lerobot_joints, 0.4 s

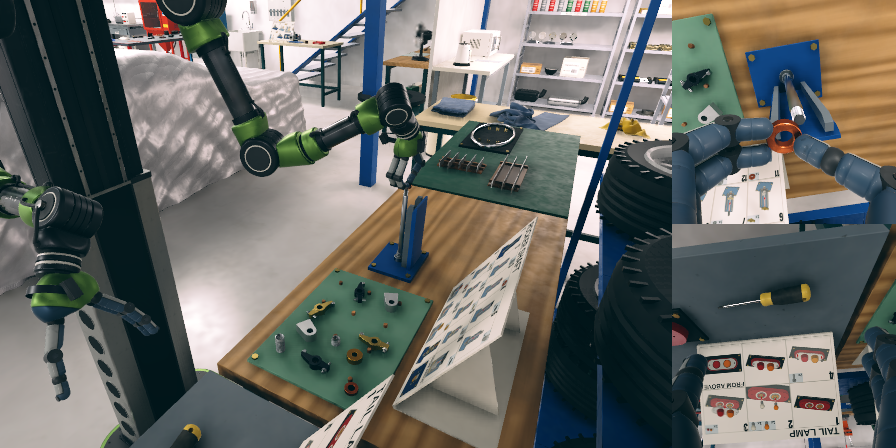R joints 0 -41 137 -44 -68 -70, 335 -289 1079, 57 0 -82, 0 100 0, 126, tips 0 -75 146, 12 74 147, -12 74 147. L joints 18 16 104 -34 -93 -132, 535 442 1136, 2 3 -100, 24 97 4, 15, tips 0 16 129, 12 -17 131, -12 -16 131. Torso joints 829. Base. Camera 875 -511 1581, -44 75 -49, 86 51 1
{"right_j1.pos": -0.2, "right_j2.pos": -41.2, "right_j3.pos": 137.2, "right_j4.pos": -43.6, "right_j5.pos": -68.3, "right_j6.pos": -70.3, "right_grip.pos": 100, "right_thumb_x.pos": 0.0, "right_thumb_y.pos": -74.9, "right_thumb_z.pos": 145.6, "right_index_x.pos": 11.5, "right_index_y.pos": 73.7, "right_index_z.pos": 146.7, "right_middle_x.pos": -11.5, "right_middle_y.pos": 73.7, "right_middle_z.pos": 146.7, "left_j1.pos": 18.4, "left_j2.pos": 16.0, "left_j3.pos": 103.7, "left_j4.pos": -34.5, "left_j5.pos": -92.9, "left_j6.pos": -132.1, "left_grip.pos": 12, "left_thumb_x.pos": 0.0, "left_thumb_y.pos": 15.9, "left_thumb_z.pos": 129.1, "left_index_x.pos": 11.5, "left_index_y.pos": -16.6, "left_index_z.pos": 130.5, "left_middle_x.pos": -11.5, "left_middle_y.pos": -16.5, "left_middle_z.pos": 130.6, "t1.pos": 829.1, "forward.pos": 0.0, "left.pos": 0.0, "turn_left.pos": 0.0}

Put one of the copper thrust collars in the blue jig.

{"right_j1.pos": -0.3, "right_j2.pos": -41.2, "right_j3.pos": 137.2, "right_j4.pos": -43.6, "right_j5.pos": -68.3, "right_j6.pos": -70.3, "right_grip.pos": 100, "right_thumb_x.pos": 0.0, "right_thumb_y.pos": -74.8, "right_thumb_z.pos": 145.6, "right_index_x.pos": 11.5, "right_index_y.pos": 73.6, "right_index_z.pos": 146.8, "right_middle_x.pos": -11.5, "right_middle_y.pos": 73.6, "right_middle_z.pos": 146.8, "left_j1.pos": 20.4, "left_j2.pos": 16.2, "left_j3.pos": 103.2, "left_j4.pos": -33.9, "left_j5.pos": -91.8, "left_j6.pos": -133.4, "left_grip.pos": 0, "left_thumb_x.pos": 0.0, "left_thumb_y.pos": 11.8, "left_thumb_z.pos": 126.8, "left_index_x.pos": 11.5, "left_index_y.pos": -13.2, "left_index_z.pos": 128.8, "left_middle_x.pos": -11.5, "left_middle_y.pos": -12.5, "left_middle_z.pos": 128.6, "t1.pos": 829.2, "forward.pos": 0.0, "left.pos": -0.1, "turn_left.pos": 0.0}
